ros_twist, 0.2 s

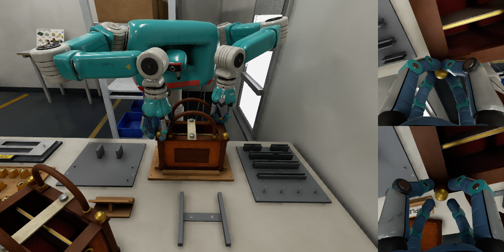R 472 -202 991, 0 0 -100, 99 13 0, 30, tips 0 -22 123, 22 0 123, 0 22 123, -22 0 123. L 462 30 991, -1 0 -100, 13 -99 0, 10, tips 0 10 121, 9 0 121, 0 -14 123, -15 0 123. Base. Camera 928 -299 1306, -78 34 -53, 39 92 3

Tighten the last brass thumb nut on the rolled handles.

right_twist: {linear: {x: 0.000, y: 0.000, z: 0.000}, angular: {x: 0.00, y: 0.00, z: 0.00}}
right_gripper: {position: 0.030}
right_thumb: {thumb_x: 0.000, thumb_y: 0.000, thumb_z: 0.000}
right_index: {index_x: 0.000, index_y: 0.000, index_z: 0.000}
right_middle: {middle_x: 0.000, middle_y: 0.000, middle_z: 0.000}
right_ring: {ring_x: 0.000, ring_y: 0.000, ring_z: 0.000}
left_twist: {linear: {x: 0.000, y: 0.000, z: 0.000}, angular: {x: 0.00, y: 0.00, z: 0.00}}
left_gripper: {position: 0.000}
left_thumb: {thumb_x: 0.000, thumb_y: 0.083, thumb_z: 0.074}
left_index: {index_x: 0.119, index_y: 0.000, index_z: 0.130}
left_middle: {middle_x: 0.000, middle_y: -0.128, middle_z: 0.141}
left_ring: {ring_x: -0.135, ring_y: 0.000, ring_z: 0.150}
cmd_vel: {linear: {x: 0.000, y: 0.000}, angular: {z: 0.00}}
